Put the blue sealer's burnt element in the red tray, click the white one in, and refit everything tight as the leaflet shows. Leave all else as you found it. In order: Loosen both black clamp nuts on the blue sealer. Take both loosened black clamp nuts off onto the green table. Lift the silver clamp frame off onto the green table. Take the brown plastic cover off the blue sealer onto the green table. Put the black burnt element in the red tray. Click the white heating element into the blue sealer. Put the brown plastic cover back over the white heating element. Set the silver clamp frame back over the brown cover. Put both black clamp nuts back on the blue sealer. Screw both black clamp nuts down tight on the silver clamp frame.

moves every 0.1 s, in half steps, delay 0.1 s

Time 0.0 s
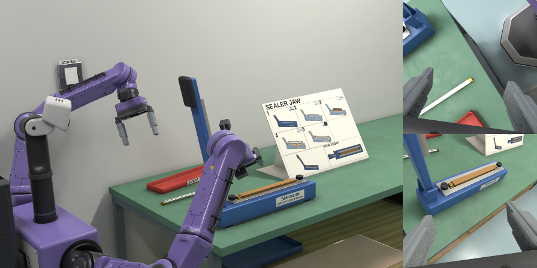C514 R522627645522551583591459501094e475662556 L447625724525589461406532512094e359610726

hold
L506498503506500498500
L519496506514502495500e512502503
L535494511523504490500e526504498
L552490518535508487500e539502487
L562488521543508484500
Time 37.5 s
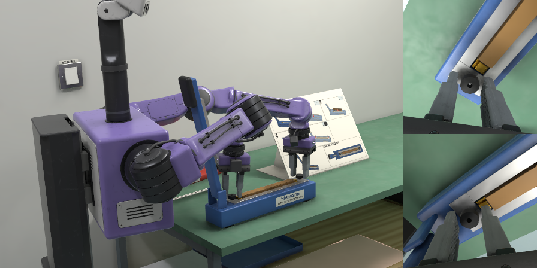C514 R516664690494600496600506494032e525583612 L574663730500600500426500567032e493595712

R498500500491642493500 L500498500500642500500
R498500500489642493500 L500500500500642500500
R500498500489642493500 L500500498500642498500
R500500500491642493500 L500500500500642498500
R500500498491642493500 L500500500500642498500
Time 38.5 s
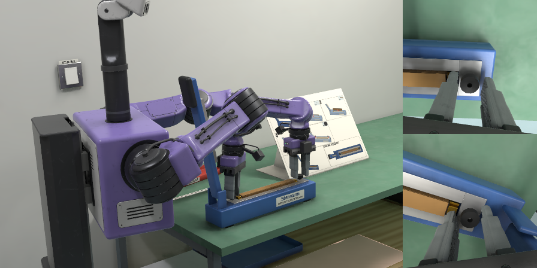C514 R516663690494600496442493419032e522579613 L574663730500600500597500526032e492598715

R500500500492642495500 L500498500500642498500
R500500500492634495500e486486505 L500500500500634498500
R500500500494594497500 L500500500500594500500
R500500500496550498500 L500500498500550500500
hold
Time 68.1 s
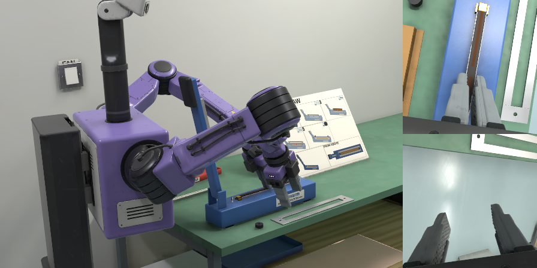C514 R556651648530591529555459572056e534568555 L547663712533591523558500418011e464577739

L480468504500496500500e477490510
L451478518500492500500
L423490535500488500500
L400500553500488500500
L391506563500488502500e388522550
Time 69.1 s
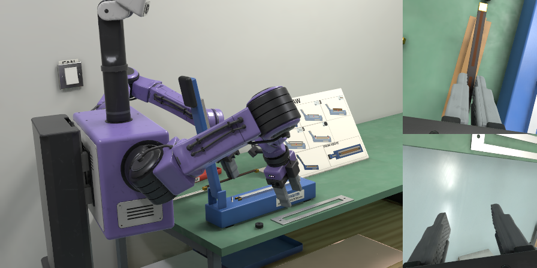C514 R556651648530591529555459572056e534568555 L515660731531591526566499425011e422589754

L403512584502496502500e348674481
L407512586502496500500
L407514592502496502500
L412512600
L414514603
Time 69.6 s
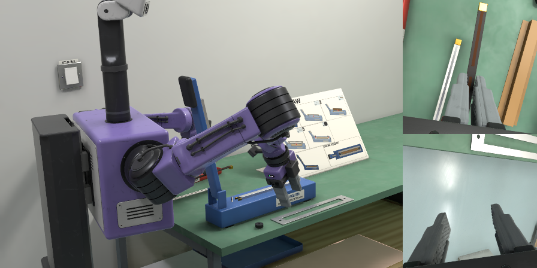C514 R556651649530591529555459572056e534568555 L497662748531591527567499426011e398619747

L421514609e448572434
L431512614e468552451
L448510621500496502500e490532475
L468510621
L489508603502496500500
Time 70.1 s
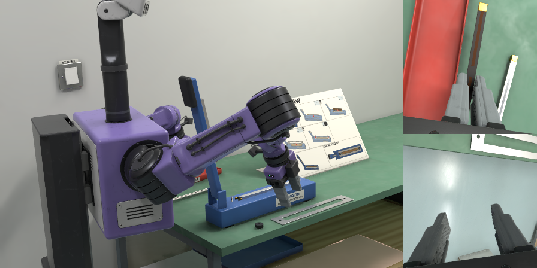C514 R556650648530591529555459572056e534568555 L481664774530592527568499427011e387635735

L505504580
L508500548502498500500
hold
hold
hold
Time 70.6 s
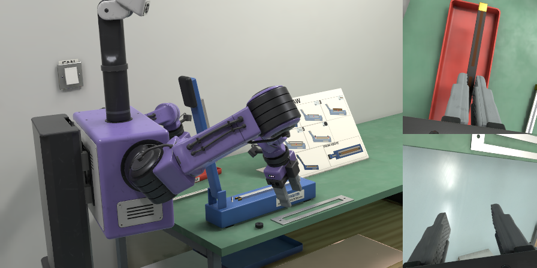C514 R556651648530591529555459572056e534568555 L481665787529591528570500428011e390632738

L494520504500498500500
L493542509500496500500e499518490
L491556511
L495554508502496500500
L496546504
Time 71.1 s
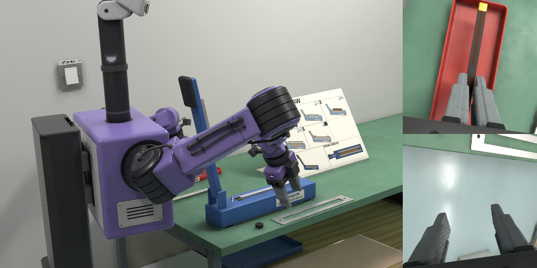C514 R556651648530591529555459572056e534568555 L480672789529591529571500429011e390635737

L498536500
L500522498500500500500
hold
L500502500
hold
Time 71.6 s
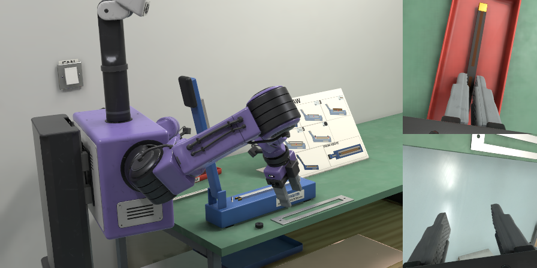C514 R556651648530591529555459572056e534568555 L480678789528591529571500430011e389636736

hold
L500500500500500500535
hold
hold
L500500500
L498494498
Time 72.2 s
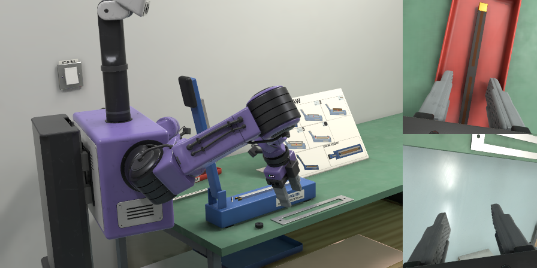C514 R556651648530591529555459572056e534568555 L480678789528591529571500430046e389636736

L496486496
L493476493e496504494
L491472491e495506492
L492472479
L493476460
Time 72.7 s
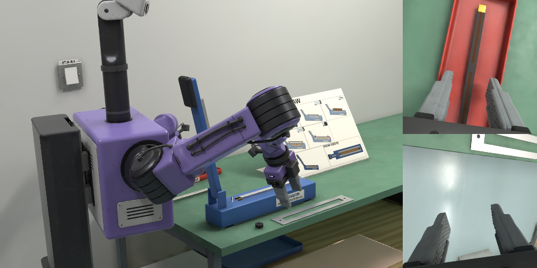C514 R556651648530591529555459572056e534568555 L479674787529591529571500430046e388636735

L498480432498500502500
L504484403496502504500e483498487
L510484383493504509500e492488501
L516482374489506513500e501472518
L520476376484508519500e520448545
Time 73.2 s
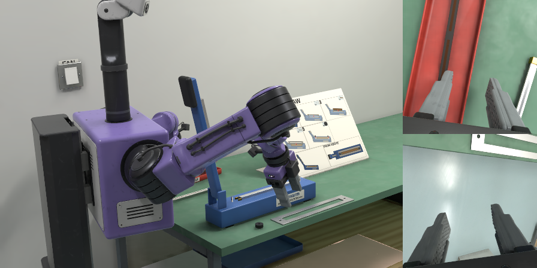C514 R556651648530591529555459572056e534568555 L479669767526593526570501429046e385635734

L522470384478512526500
L522468402474514530500
L518472424471514533500
L512480451472512530500
L506488471476510524500
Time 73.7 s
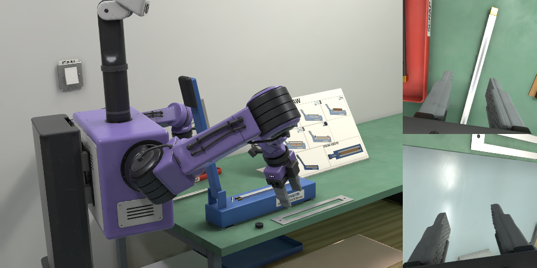C514 R556651648530591529555459572056e534568555 L483664748507599508563502423046e396618747

L503494486483508515500
hold
hold
L500500500498500500500
L500500500
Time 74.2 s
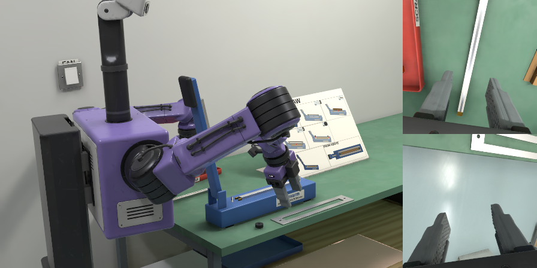C514 R556651648530591529555459572056e534568555 L484663746500600501560500420046e400613750

hold
L500508500500500500484
L502524498500502500500
L502546498
L500566498
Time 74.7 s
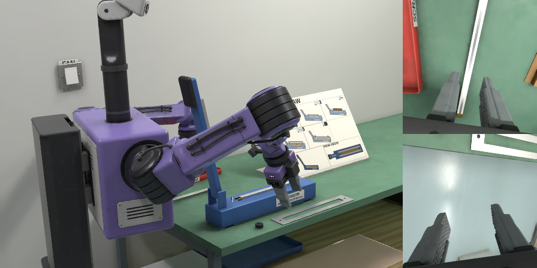C514 R556651648530591529555459572056e534568555 L484667746500600500560500420030e400613750

L498570500
L496560500
L498544500
L500532498
L500522498
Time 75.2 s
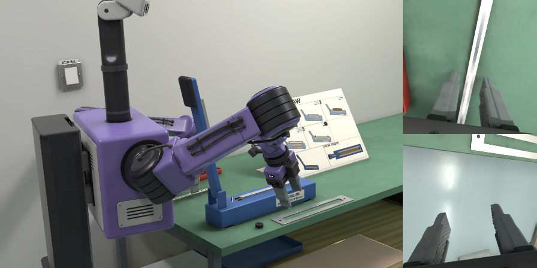C514 R556651648530591529555459572056e534568555 L484678746500600500560500420030e400613750

L500512500
hold
hold
hold
L500500498500500500470
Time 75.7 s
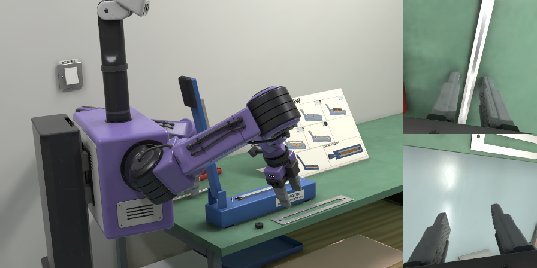C514 R556651648530591529555459572056e534568555 L484680746500600500560500420030e401613750

hold
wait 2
L500498500
L500488500
L506476498502500498500
L529466488503500494500
